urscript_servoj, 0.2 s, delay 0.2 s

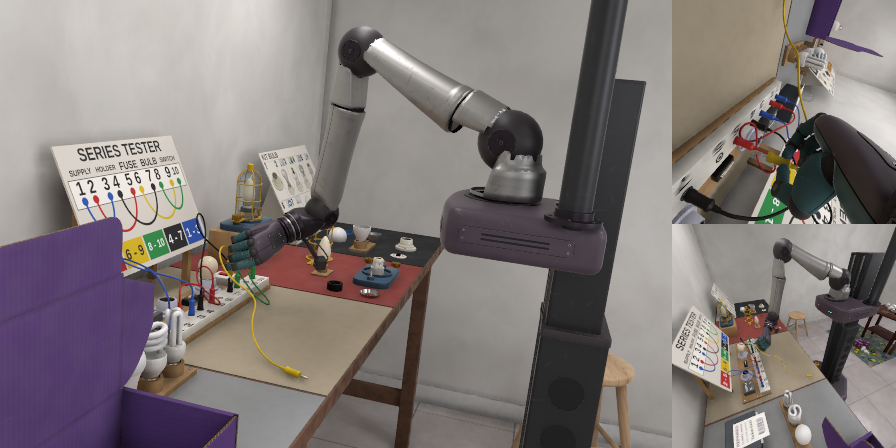R joints 13 66 -3 102 -69 -65 -64, 595 33 112, 89 14 -44, -19 98 -6, 1, tips 18 35 105, 19 56 107, 6 45 63, -10 43 56, -22 42 51. Torso joints 810. Base. Camera 14 1291 506, 26 -94 -21, -95 -29 9
servoj([0.2307, 1.1564, -0.0472, 1.7807, -1.2005, -1.1324, -1.1172])
rq_move(253)
set_thumb([0.018, 0.035, 0.105])
set_index([0.019, 0.056, 0.107])
set_middle([0.006, 0.045, 0.063])
set_ring([-0.010, 0.043, 0.056])
set_little([-0.022, 0.042, 0.051])
set_torso([0.810])
set_base([0.000, 0.000, 0.0000])

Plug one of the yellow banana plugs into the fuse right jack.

servoj([0.2802, 1.3147, -0.0136, 1.6466, -1.1329, -1.2100, -1.1709])
rq_move(254)
set_thumb([0.019, 0.041, 0.103])
set_index([0.020, 0.051, 0.105])
set_middle([0.006, 0.044, 0.063])
set_little([-0.021, 0.042, 0.051])
